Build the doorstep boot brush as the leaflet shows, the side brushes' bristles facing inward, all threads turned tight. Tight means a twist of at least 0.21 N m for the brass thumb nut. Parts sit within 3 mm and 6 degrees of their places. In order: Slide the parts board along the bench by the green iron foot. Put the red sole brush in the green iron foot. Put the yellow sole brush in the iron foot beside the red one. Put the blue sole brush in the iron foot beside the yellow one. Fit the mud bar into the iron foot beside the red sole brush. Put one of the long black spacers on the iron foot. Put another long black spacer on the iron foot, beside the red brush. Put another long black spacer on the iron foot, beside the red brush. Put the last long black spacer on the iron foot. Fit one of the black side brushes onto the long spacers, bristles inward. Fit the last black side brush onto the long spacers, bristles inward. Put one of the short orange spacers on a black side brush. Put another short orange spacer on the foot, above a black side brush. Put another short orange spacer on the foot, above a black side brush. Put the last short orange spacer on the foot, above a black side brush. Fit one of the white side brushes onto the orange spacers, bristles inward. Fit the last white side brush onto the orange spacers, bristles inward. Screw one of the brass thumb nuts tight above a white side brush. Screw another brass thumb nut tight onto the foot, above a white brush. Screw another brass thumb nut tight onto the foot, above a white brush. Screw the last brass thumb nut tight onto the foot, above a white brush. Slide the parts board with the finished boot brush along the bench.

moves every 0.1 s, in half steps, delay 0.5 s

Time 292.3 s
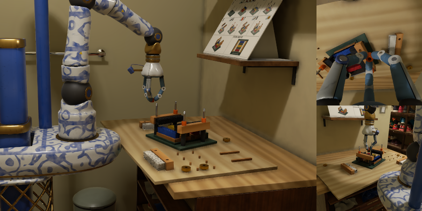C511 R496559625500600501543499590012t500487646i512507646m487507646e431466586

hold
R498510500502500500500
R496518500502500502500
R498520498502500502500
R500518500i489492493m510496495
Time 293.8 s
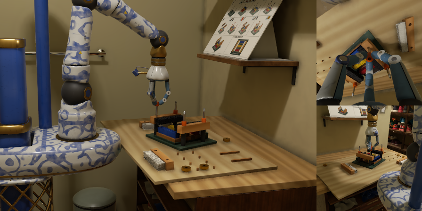C511 R499564621499600501557500582012t500487646i512506646m487508646e433467590

R498530498
Ri488494493m509494495
hold
R500502500
Rt500507497i491495496m507496497
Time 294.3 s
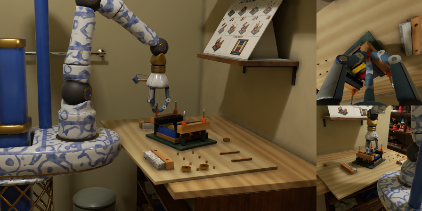C511 R499574621499600501557500582012t500487646i512506646m487508645e436467596

R500500500t500502499i497498499m503499499
R500498500t500499500i501500500m500501500
Rt500499500i501500500m499501500
R500496502t500498500i501501500m498501500
R500476500t500498500i502501500m498501500
R500452500t500494500i504503500m496502500
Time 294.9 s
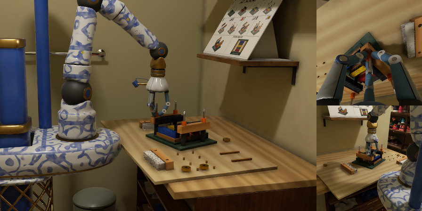C511 R499575621499600501557500582013t500486646i513507646m487508646e436467596

R500426500i504503500m496502500
R502414502500502500500t500496500
R501436508500516500500i502501500
R500470520500534502500t500497500i503502500m498501501
R500500536498560502500t500492500i507504500m493504501
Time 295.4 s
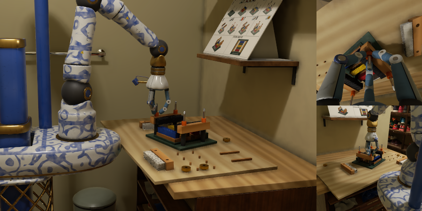C511 R499570621499600501557500582020t500482646i516509647m484510646e434467593

R500516548498580502500t500487500i512507500m489506500
R500524554500590500500t500484500i515508500m485508500
R500526554500592500500t500483500i516509500m484509500e511506546
R500526554500594500500t500482500i516509500m484509500
R498526554498594500500t500485500i514508500m486508500
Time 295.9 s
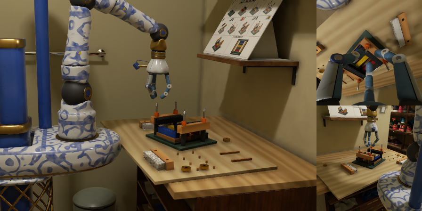C511 R499558625499600501575500566033t500475646i521512647m479512647e432466589

R500526552498596500500i509505500
R500526554500594498500
R499526556500594498500
R498526554500592500500
R498532548500586500500
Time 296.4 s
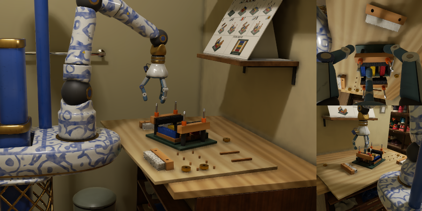C511 R499565640499600500599501489084t500449647i543525647m457525647e435468602

R499540544500576498500e497522560
R500556530500556498500
R500570520500536498500
R501568508500518500500
R500556502
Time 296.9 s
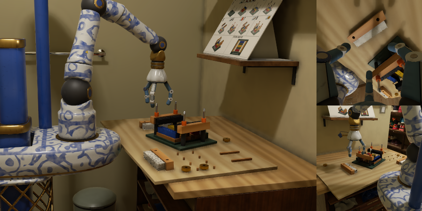C511 R498572654499600500559500419094t500445647i547527647m453527647e437472616

R498532500
hold
R500500498
hold
R500502500
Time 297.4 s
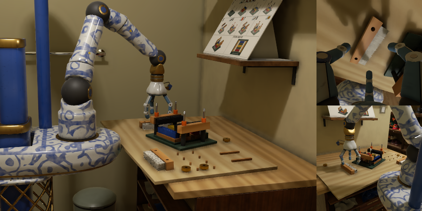C511 R498588659500600499532499405094t500445647i548527647m453527647e439479629

R504512500
R508522499500502500500t500503500i498499500m502499500
R508528499i497499500m503499500
R504526498t500507500i491495500m509495500
R502516500t500504500i497498500m503498500
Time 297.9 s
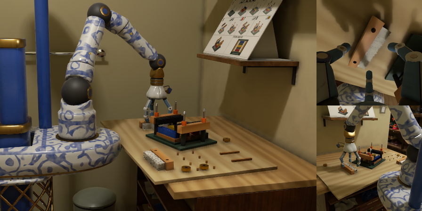C511 R498590659500600499533499406094t500445647i548527647m453527647e439479629

R500506500t500505500i496498500m504497500
Rt500505500i496498500m504497500
Rt500505500
Rt500505500i496497500m504498500
Rt500499500i496497500m505498500
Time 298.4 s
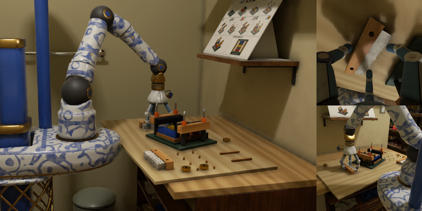C511 R500596659500600499532499405081t500451647i542524647m458524647e442482633

Rt500499500i500500499m504497500
Rm504497500
Ri501500500m505497500
Rm505497500
Rt500506499i493496499m506496498
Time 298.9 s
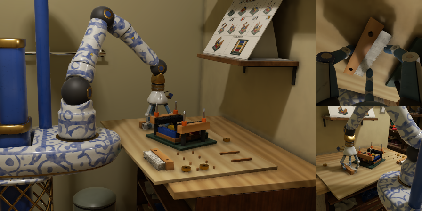C511 R500596659500600499532499405073t500455647i538522647m462523647e442482633

Rt500513498i485491497m512492496
Rt500519496i480488494m517488493
R500494500i486490495m514488494
R500472500t500522495i490489496m512486495
R500444500t500520496i495489498m508485496
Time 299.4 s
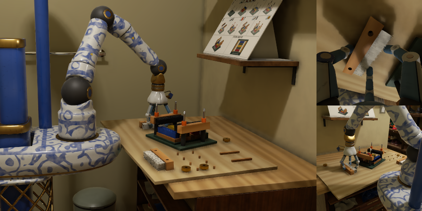C511 R500596659500600499532499405069t500453647i537522647m468520647e442482633

R500410500i496488498
R502386498i496487498m507484496
R508382485500496500500m506483496
R514392467500492500500
R525414443500488500500i497487497m505483496
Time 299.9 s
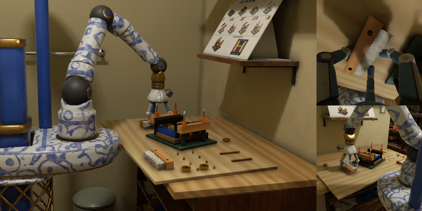C511 R500590659500600499532499405056t500455647i526519644m475519645e440480630

R536438418500482502500
R543458394500478502500i498487497m504483496
R548468383500476500500
R546474385498476500500i499487498m503483496
R540480400498478500500
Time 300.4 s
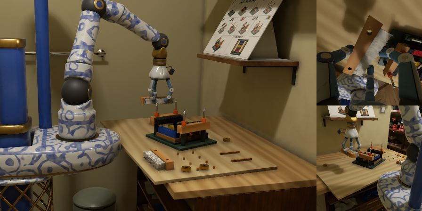C511 R503563652501600500537500407056t500454647i526518645m475518645e436472614

R528494433498484500500i500487498m503484497
R517508462498492500500
R508510485498496500500e505504513
R502504496
hold
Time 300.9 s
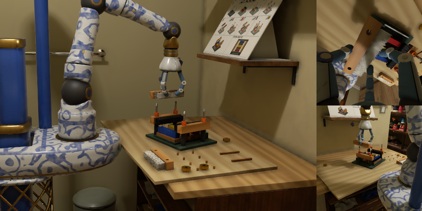C511 R514555624500600500555500417057t500453647i526517645m475517645e439469603

hold
hold
R490504513502502500500
R483508522502502502500
R486508518502500502500
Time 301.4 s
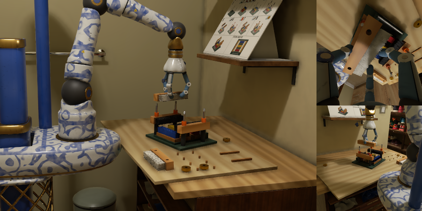C511 R516556619500600499559500419057t500453647i526517645m475517645e440469604

R493508509
R498508502
R500510500
R500514500
R500518500
R500520500
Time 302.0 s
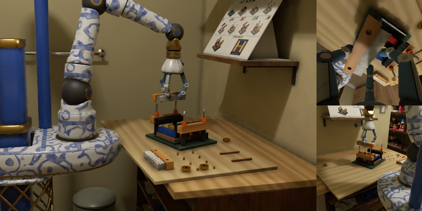C511 R514557623499600500558501419057t500453647i526517645m475517645e439469604

R500518500
R500512500
hold
hold
hold
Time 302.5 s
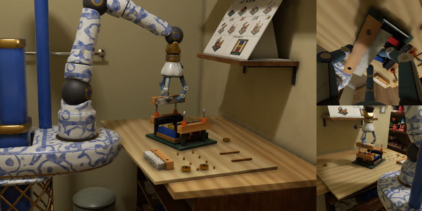C511 R514561623499600501558501419057t500453647i526517645m475517645e440470606

hold
R500498500t500522495i501487498m504484496
R500504500
R500516498
R500526500
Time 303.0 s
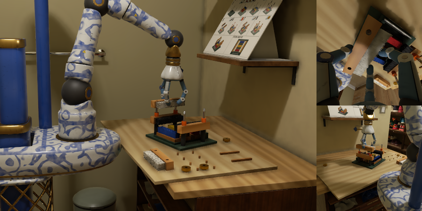C511 R514564623499600501558501419057t500453647i526516645m475517645e441470606

R500528500
R500520500
hold
R500502500
hold
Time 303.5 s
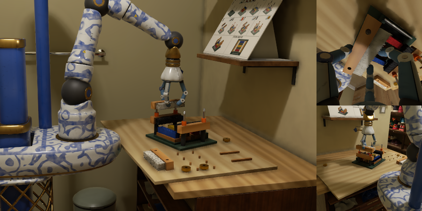C511 R514567623499600501558501419057t500452647i527516645m475517645e442471608

hold
hold
R500498500t500521496i498493499m505489497
Rt500509499i500496500m502495499
Rt500499500i501500500m499500500
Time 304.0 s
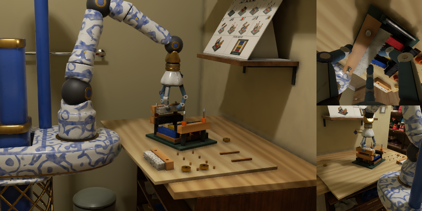C511 R514569623499600501558501419057t500452647i527516645m475517645e442471609

R500494500
R500476500t500498500i502500500m498500500
R500456500t500499500i503500500m497500500
R498436496500504500500t500497500i504501500m496501500
R496432485500510500500t500493500i514507501m486507501
R493456459500526500500t500495500i513508501m484508501
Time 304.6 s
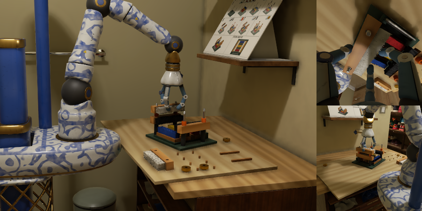C511 R514569623499600501558501419059t500450647i527517645m475518645e442471609

R488492430500544502500t500501500i508505501m490504501
R483522405498560502500t500498500i507504500m491504500
R479536391498570500500t500497500i506504500m493503500
R478540383498576500500t500498500
R478542383498576502500t500501500i503502500
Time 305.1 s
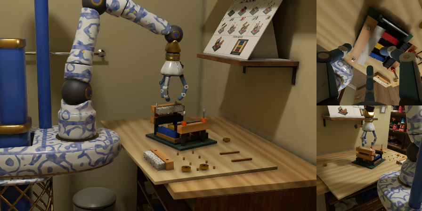C511 R513556621500600501554501416076t500445647i536521646m466521646e438468600

R478542385498576502500t500503500
R478542385498576500500
R478540383498576500500e523504523
R480542383496576500500e547510546
R482542383496574500500e567516548
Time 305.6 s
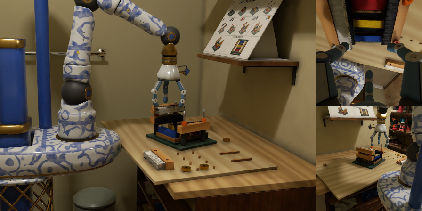C511 R509563594499600501497501400094t500442647i546527647m453527647e435467589

R482542385496574500500e585524534
R482548395498566500500e593530517
R486552416498554500500e589534501
R492554449498532500500e569530494
R496548479498512500500e545522493
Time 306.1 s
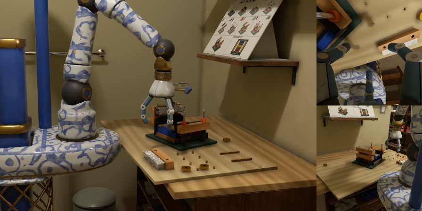C511 R503574564500600501435501424094t500445647i547528647m453527647e443469594

R498530496498502500500e523510497
hold
hold
hold
hold
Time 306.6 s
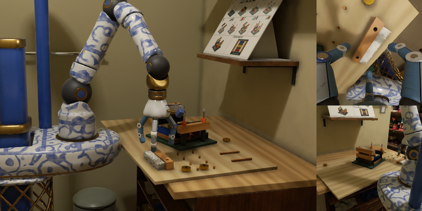C511 R500587542500600501408500461094t500445647i547528647m453527647e463476595

hold
hold
R502500500
hold
hold
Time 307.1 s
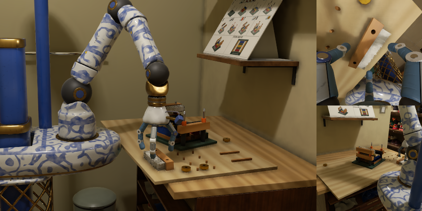C511 R499589542500600500408500462094t500445647i547528647m453527647e464476595

hold
R498510500500502500500
R496524498t500502500i498498500m502499500
R497530496500502500500i497498500m503498500
R496526498t500506500i491495500m509495500
R496516500t500503500i497498500m503498500
Rt500504500i496498500m504497500
Rt500504500i496497500m504497500
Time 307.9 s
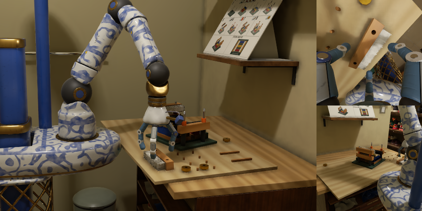C511 R500590542500600500407500462094t500445647i547528647m453527647e464476595

Rt500505500
Rt500505500i496498500m504498500
Rt500501500i495498500m505498500
Ri495497500m501500500
Rm499500500
